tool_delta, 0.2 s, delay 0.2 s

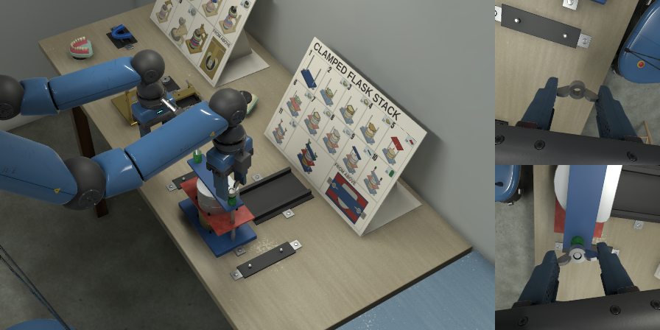R -46 1153 1069, 0 100 0, 65 0 76, 49. L -229 1223 1288, 0 100 0, -79 0 -61, 49. Base. Camera 2174, -1 71 70, 100 1 0

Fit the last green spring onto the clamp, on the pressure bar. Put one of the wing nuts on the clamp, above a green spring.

R500500500500500500513 L500500500500500500491
